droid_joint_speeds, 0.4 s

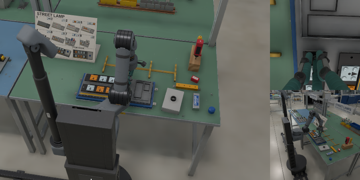R joints 37 -36 18 126 -12 43 -145, 469 -100 65, -1 -1 -100, -72 -70 1, 12. Torso joints 687. Base. Camera -784 -263 1453, 65 6 -76, 14 -99 3

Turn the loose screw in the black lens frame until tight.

[0.05, -0.08, 0.01, -0.02, -0.01, 0.00, -0.54, 0.91, 0.000, 0.000, 0.000, 0.000]
